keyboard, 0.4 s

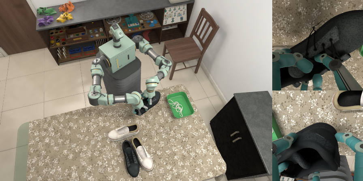R 10 1318 633, 15 98 14, -94 10 33, 91, tips 0 -57 147, 46 22 146, -47 22 147. L 82 1297 699, -7 100 -5, 75 8 66, 9, tips 0 0 147, 16 -9 109, -16 -10 109. Base. Camera 1564, -1 85 52, 100 1 0

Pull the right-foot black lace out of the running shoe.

R> x15 L> a13 r1 s12 k3 j3
